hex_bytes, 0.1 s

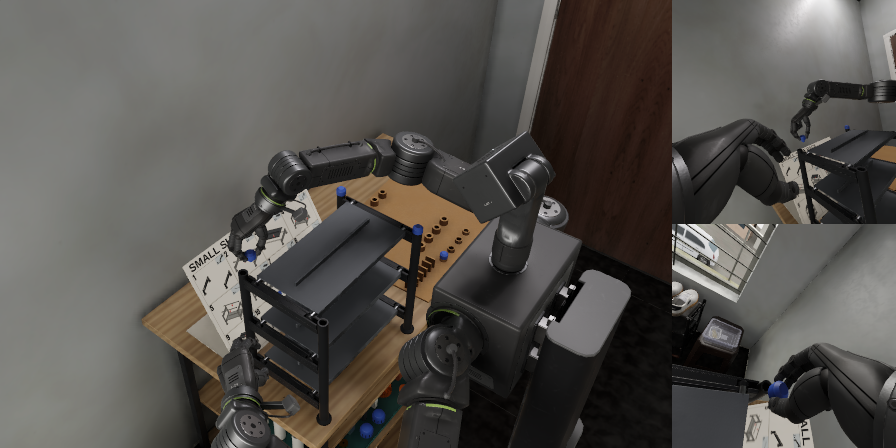R -177 1015 1036, -2 100 0, -92 -1 -39, 16, tips 13 25 104, 20 54 105, 5 54 105, -9 36 47, -18 35 43. L -129 971 730, 26 67 70, 50 53 -69, 31, tips 8 -18 104, 18 -61 105, 4 -62 105, -8 -34 56, -18 -33 50. Base. Camera 1407, 0 67 74, 100 0 0

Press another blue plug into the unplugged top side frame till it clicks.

80681E80D800800800FC28008008008008008008008008008008008008008008008008008008008008009EE800800800800800800800800800800800800800800800800800800
